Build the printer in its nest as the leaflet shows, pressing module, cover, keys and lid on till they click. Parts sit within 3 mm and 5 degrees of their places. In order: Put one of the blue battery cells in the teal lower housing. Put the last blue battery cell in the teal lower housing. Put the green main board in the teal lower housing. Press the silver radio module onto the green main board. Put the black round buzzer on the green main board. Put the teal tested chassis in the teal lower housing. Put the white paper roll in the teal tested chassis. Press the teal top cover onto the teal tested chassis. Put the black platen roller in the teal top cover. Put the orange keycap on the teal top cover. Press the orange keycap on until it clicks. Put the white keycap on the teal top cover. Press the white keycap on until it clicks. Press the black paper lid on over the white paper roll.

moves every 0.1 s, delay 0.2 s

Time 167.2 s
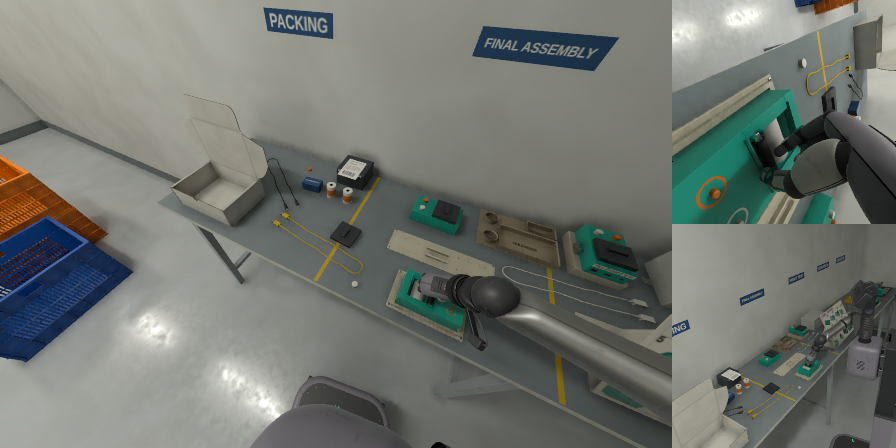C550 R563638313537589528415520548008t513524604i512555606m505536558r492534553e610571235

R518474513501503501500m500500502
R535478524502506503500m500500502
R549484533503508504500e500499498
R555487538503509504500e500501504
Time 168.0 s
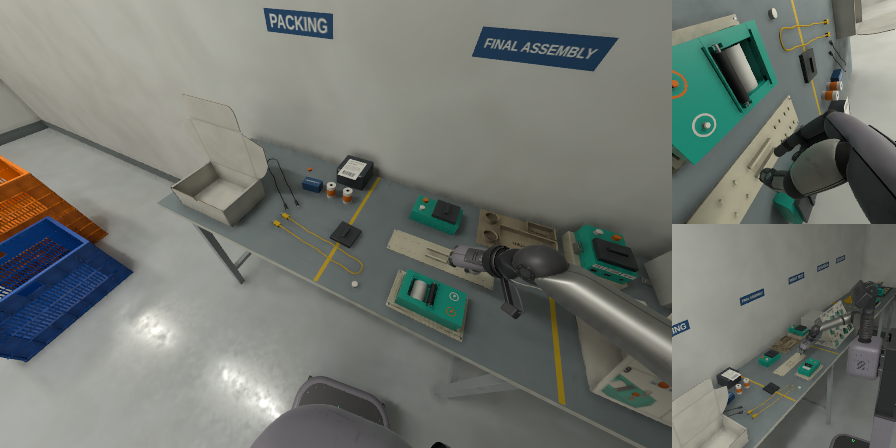C550 R587627329534590527420513559009t512524604i512555606m506537562r492534555e609570236

R556490538504509504500
R553490535504509504500
R545491530504508503500
R536493524503507503500
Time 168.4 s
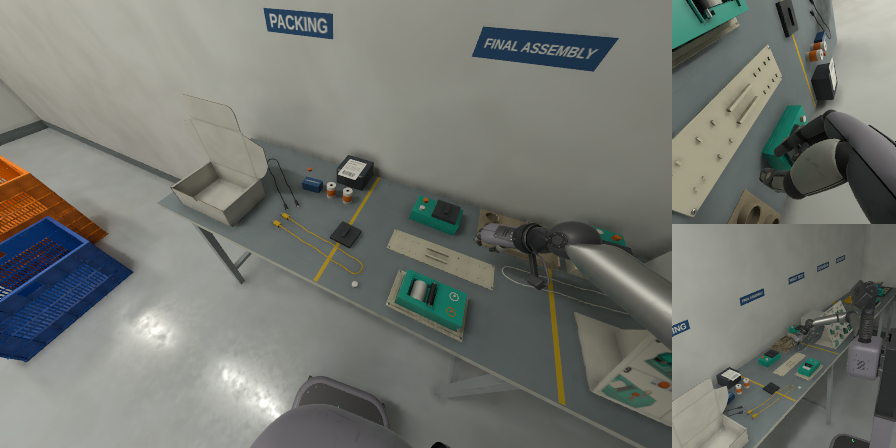C550 R607624342532591527427505568009t512524604i512555606m506537562r492534555e608569245

R524495516
R514496510
R505498504501501500500
hold
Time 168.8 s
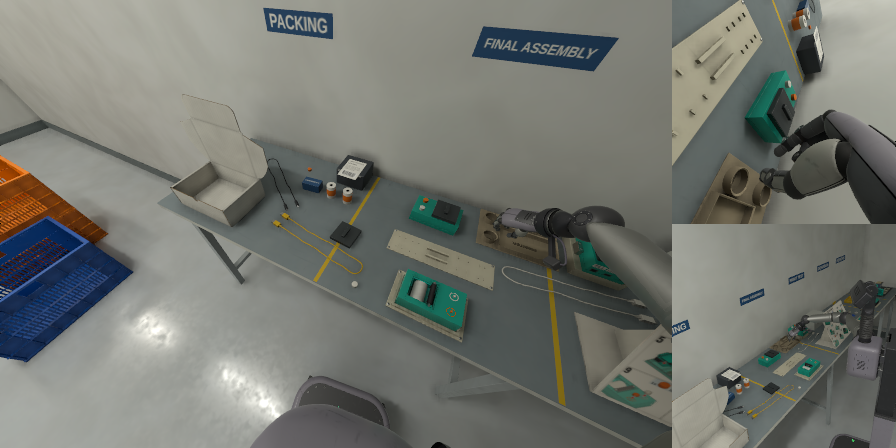C550 R620622350531591528432501573009t512524604i512555606m506537562r492534555e606570252

hold
R499499499
hold
B500500501
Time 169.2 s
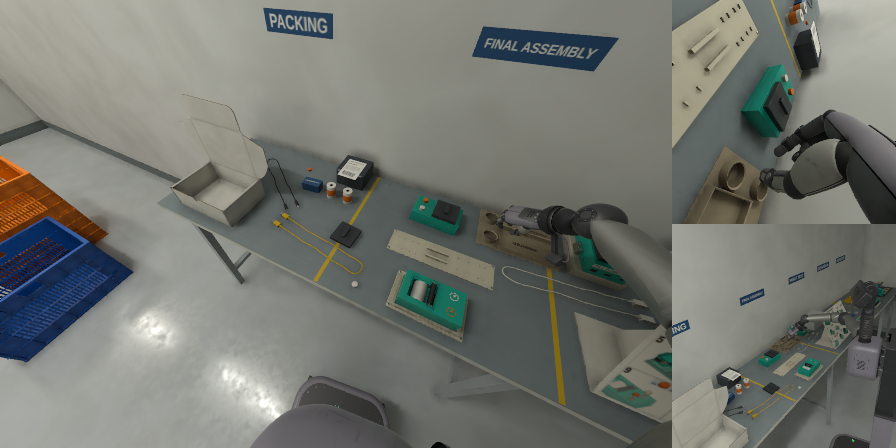C550 R621622351531591528433500574009t512524604i512555606m506537562r492534555e606570252

B504503506
B512510516
B521518528
B529526540
B535532549
